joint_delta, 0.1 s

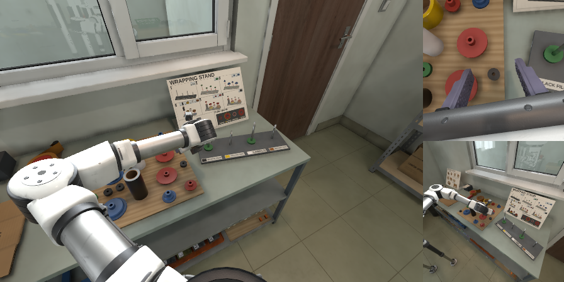R joints -73 96 99 115 129 81 83, 764 229 136, 44 47 -77, 74 -67 1, 64. Torso joints 583. Base. Camera 252 17 660, 72 15 -67, 20 -98 0

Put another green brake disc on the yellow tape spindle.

R426513485522484500514500 T499
